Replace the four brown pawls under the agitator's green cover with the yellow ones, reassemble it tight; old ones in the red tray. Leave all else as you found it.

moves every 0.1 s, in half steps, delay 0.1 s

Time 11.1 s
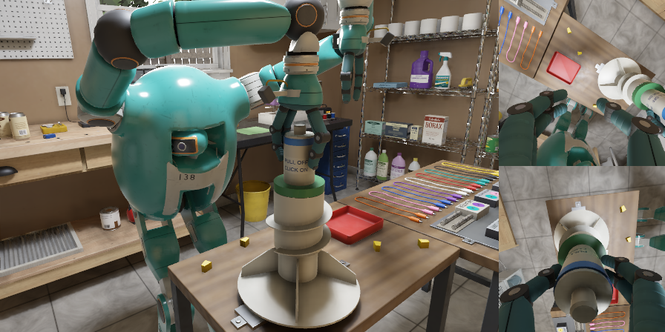C517 R523540397500600500444500583055t500464646i512535647m488536647e448488398 L557518441500600500456500410042t500530645i512471646m488471646e574486509

Rt500501500i500495500m500500499
R500496500t500507498i500495499m500494499
Rt500524493i500483496m500482496
R500496500t500538485i500472491m500470492
Rt500541482i500468489m500467490
Rt500541482i500467489m500466489
hold
R501492502
R501482502
R501468502
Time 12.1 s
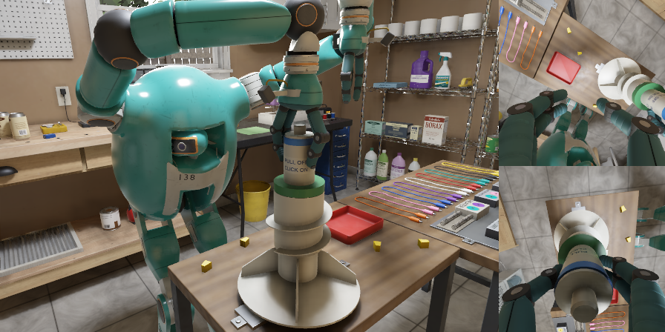C517 R523540397500600500444500583048t500467645i512532646m488534646e448488399 L557518441500600500456500410042t500530645i512471646m488471646e574486509

R501446502
R501440510
R504458548
R510478586
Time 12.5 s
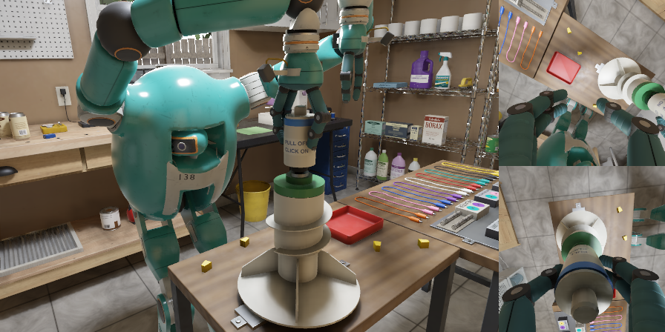C517 R523529399500600500444500583048t500467645i512532646m488534646e449483402 L557518441500600500456500410042t500530645i512471646m488471646e574486509

R512512600
R510546594
R510572578e516512506
R508590564e519522501
